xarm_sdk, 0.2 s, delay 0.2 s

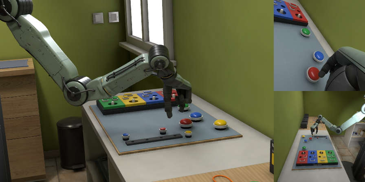R 680 -20 101, -1 1 -100, 57 82 0, 39, tips 20 17 149, 20 96 150, 8 53 89, -13 48 79. Base. Camera 678 -1611 572, -9 97 -24, 100 8 -5
arm.set_servo_cartesian([680.2, -19.8, 101.1, 180.0, -0.7, 145.1])
arm.set_gripper_position(284)
arm.move_thumb(19.5, 16.6, 148.9)
arm.move_index(19.7, 95.9, 149.9)
arm.move_middle(8.2, 52.5, 89.1)
arm.move_ring(-13.4, 48.4, 79.4)
base.move(0.0, 0.0, 0.0)

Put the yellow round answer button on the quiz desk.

arm.set_servo_cartesian([723.1, -68.4, 80.8, 180.3, -0.3, 144.3])
arm.set_gripper_position(286)
arm.move_thumb(19.7, 16.3, 148.9)
arm.move_index(19.8, 96.1, 149.9)
arm.move_middle(8.1, 52.6, 88.7)
arm.move_ring(-13.3, 48.3, 78.6)
